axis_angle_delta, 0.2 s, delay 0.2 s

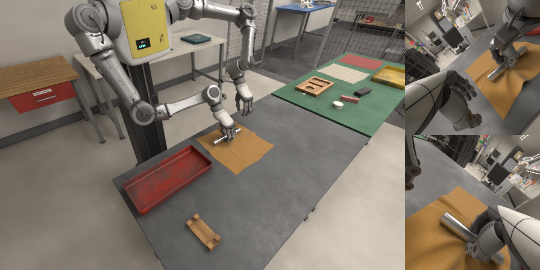R 516 93 15, 0 0 -100, 98 -19 0, 23, tips 16 35 132, 24 74 135, 6 74 134, -11 74 131. L 489 270 66, 1 -1 -100, -94 35 -1, 40, tips 14 -23 134, 25 -78 135, 6 -79 136, -11 -80 131. Base. Camera 928 -569 686, -50 57 -65, 76 65 -2

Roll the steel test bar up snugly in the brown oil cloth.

right position: -1.6 -2.0 3.9; rotation: 0.00 0.02 1.00 2.0; gripper: 3.7; thumb: -0.2 -1.3 0.2; index: 0.1 0.5 0.1; middle: 0.0 0.5 0.1; ring: 0.0 0.4 0.0
left position: -0.2 -0.9 -0.3; gripper: 4.0; thumb: 0.0 0.0 0.0; index: 0.0 0.0 0.0; middle: 0.0 0.0 0.0; ring: 0.0 -0.1 0.0
base: 0.0 0.0 0.0
